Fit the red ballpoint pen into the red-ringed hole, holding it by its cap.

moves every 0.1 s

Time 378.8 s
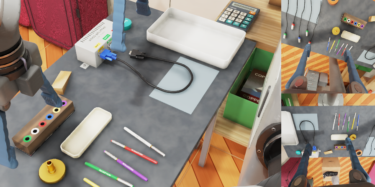C547 R495613401500600500462500408124e542561469 L453621339500600500538500593124e458560256

R500500500500500500460
R500500500500514500460
R500500500500537500460
R500500500500558500500
R500500500500570500460
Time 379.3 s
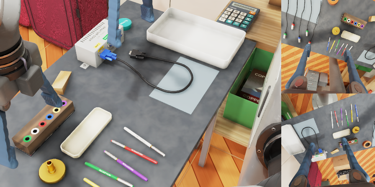C547 R495613401500600500430500429084e542562469 L453621339500600500538500593124e458560256

R500500500500575500460e494516500
R500500500500577500460e493518500
R500501500500577500460
R500500500500577500483
R500500500500577500500
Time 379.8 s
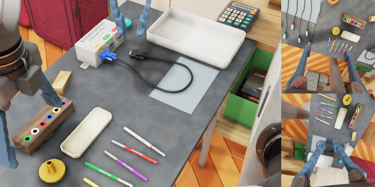C547 R495613401500600500403500522023e540568469 L453621339500600500538500593124e458560256

R500500500500577500500e493519498
R498505494500568500500
R494512485500554500500
R491520477500540500500
R489527473500531500500
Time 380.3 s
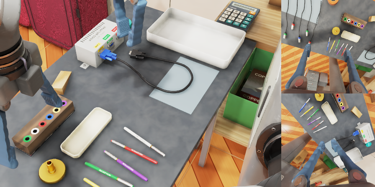C547 R494617397500600500448500585023e534576466 L453621339500600500538500593124e458560256

R489533473500528500500
R490539473500526500500
R490544475500526500500
R491547476500526500500
R492551478500526501500e489537485
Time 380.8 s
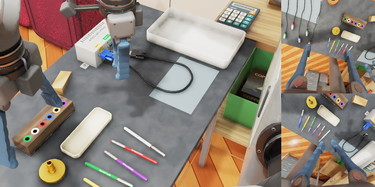C547 R489632387501600500481500598023e526589459 L453621339500600500538500593124e458560256

R493553480500526501500
R493556482500526501500e495536488
R494558484500526500500e497536489
R494560486500526500500e500537490
R495560488500526500500e502534491
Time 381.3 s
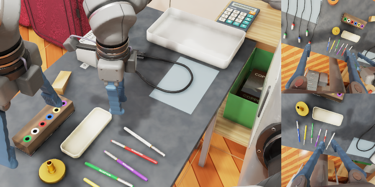C547 R487654380501600500516500599023e523603454 L453621339500600500538500593124e458560256

R497560490500526501500e504531493
R498560492500526501500e505526495
R499554494500524501500e505520497
R499545497499520501500e505517498
R499531498499514501500
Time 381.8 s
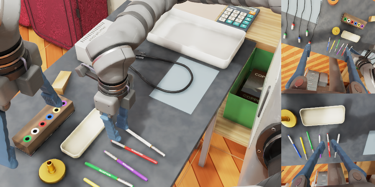C547 R486676378500600500546500589023e524612451 L453621339500600500538500593124e458560256

hold
R500508500
R500502500500501500500
hold
hold
R500501500
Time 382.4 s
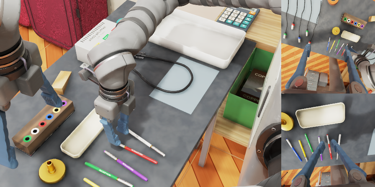C547 R486678378500600500550500586023e525615451 L453621339500600500538500593124e458560256

R500506500
R500512500
R501521500
R500526501e504510499
R501527500e503507499
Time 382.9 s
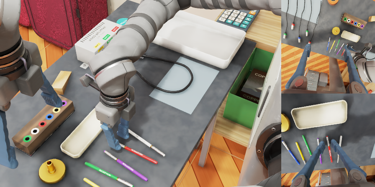C547 R486685378500600500550500587023e526617451 L453621339500600500538500593124e458560256

R501523500e501503499
R500515500
hold
R500506500500500500490
R500506500500500500490
R500506500500500500490
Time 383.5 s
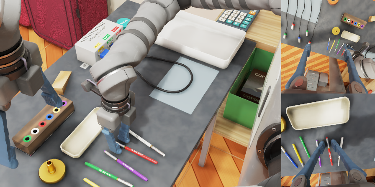C547 R486688378500600500550500586023e526617451 L453621339500600500538500593124e458560256

hold
hold
R500506500500500500493
hold
hold
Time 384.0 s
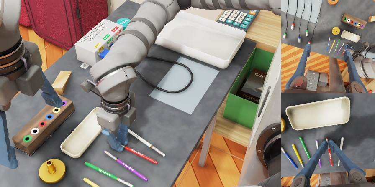C547 R486688378500600500550500587006e526617451 L453621339500600500538500593124e458560256

R500504500
R500499500
R500494500
R500490500
R500487500
R500490500
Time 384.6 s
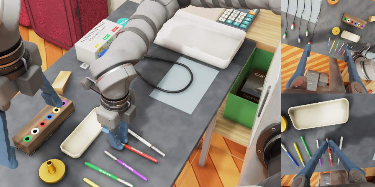C547 R486686378500600500550500587006e526616451 L453621339500600500538500593124e458560256

hold
hold
hold
hold
R500491500500499501500
R499481500500496503500
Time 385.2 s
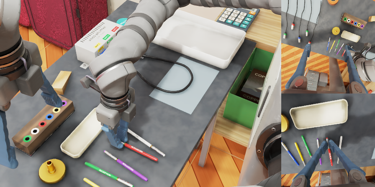C547 R486685378500600500550500587006e525615451 L453621339500600500538500593124e458560256

R497472501499491507500
R496469501499486510500
R493468501498483513500
R492468501498481515500
R490468501497480515500
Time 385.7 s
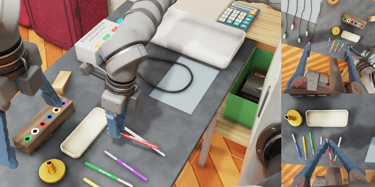C547 R484673378487599497534507594006e527608456 L453621339500600500538500593124e458560256

R489469501497480516500
R487470501496481516500
R485471501495481517500
R484472502495482517500
R482473503494482517500
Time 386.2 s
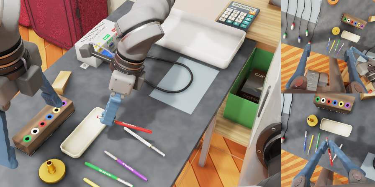C547 R479661379467594487506516598006e534604464 L453621339500600500538500593124e458560256

R480474503494483517500
R478476503493483517500
R476477503492484518500
R475478504492484519500
R474479505492485520500
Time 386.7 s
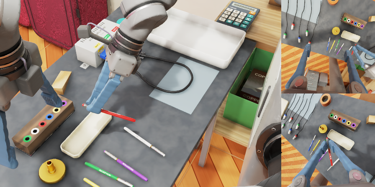C547 R471652380452582470480523595006e545606471 L453621339500600500538500593124e458560256

R472479505492486520500
R470481505491487521500
R469482505491488521500
R468484506490489522500
R468485507490490522500
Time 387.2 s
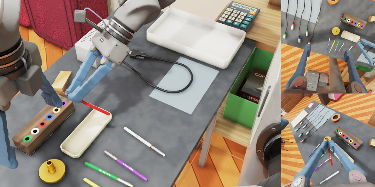C547 R459645382439563452457524587006e555612474 L453621339500600500538500593124e458560256

R467488507490491522500
R467489508491493523500
R467492507491495524500
R468493507491497525500
R470496507492498525500e502515494
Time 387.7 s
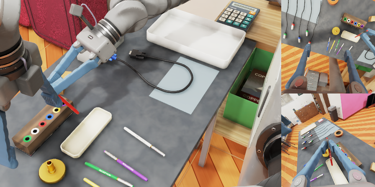C547 R447641384429537439442518579006e559619474 L453621339500600500538500593124e458560256

R472499507493500525500e496506496
R474502508494502525500e490499496
R477505507495504525500e486497495
R481507506496504521500e486501493
R486509506498504516500
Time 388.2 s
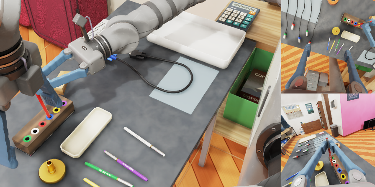C547 R437642386421508439439505579006e556619472 L453621339500600500538500593124e458560256

R491507505499503510500
hold
hold
hold
hold
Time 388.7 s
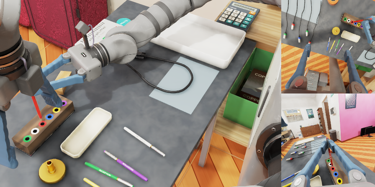C547 R435643388420500441441500580006e555621470 L453621339500600500538500593124e458560256

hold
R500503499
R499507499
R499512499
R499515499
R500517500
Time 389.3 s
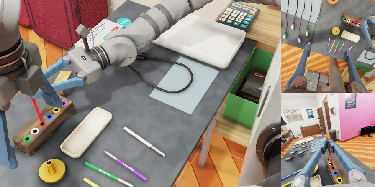C547 R434646387420500441441500580006e554622470 L453621339500600500538500593124e458560256

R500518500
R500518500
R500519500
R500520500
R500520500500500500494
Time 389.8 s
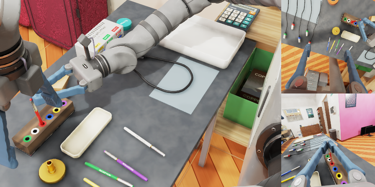C547 R434653387420500441441500580003e553624468 L453621339500600500538500593124e458560256

R500518500
R500515500
hold
hold
R500502500
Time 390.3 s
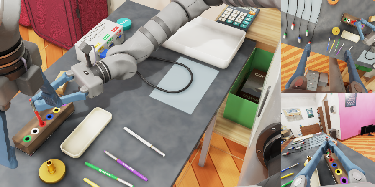C547 R434658387420500441441500580000e552625467 L453621339500600500538500593124e458560256

hold
hold
hold
R500500500500500500535
hold
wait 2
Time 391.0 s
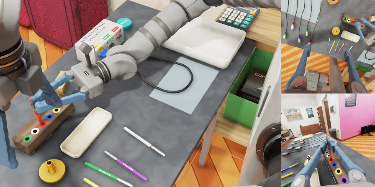C547 R434659387420500441441500580020e552625467 L453621339500600500538500593124e458560256

hold
hold
R503500502
R510499508
R520497515
R530493523
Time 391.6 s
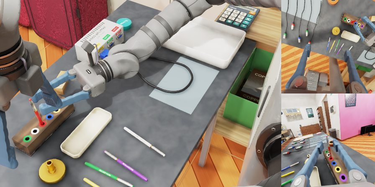C547 R437658389420500441441500580035e554625468 L453621339500600500538500593124e458560256

R537487527
R538478529
R535471526
R526469519
R517473512
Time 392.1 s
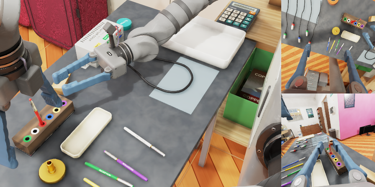C547 R450650399419500441441500581035e568617477 L453621339500600500538500593124e458560256

R509482506
R504491503
hold
hold
hold
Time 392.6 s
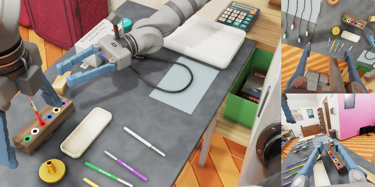C547 R452646401420500441441500580035e571614479 L453621339500600500538500593124e458560256

hold
hold
hold
hold
hold
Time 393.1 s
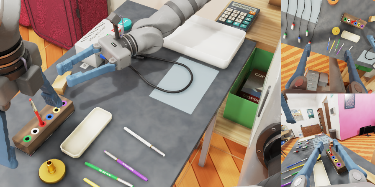C547 R452646401420500441441500580035e571614479 L453621339500600500538500593124e458560256

hold
hold
hold
hold
hold
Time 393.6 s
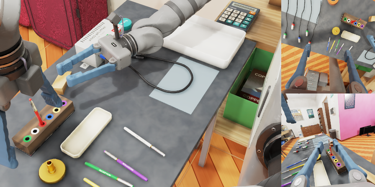C547 R452646401420500441441500580035e571614479 L453621339500600500538500593124e458560256

done
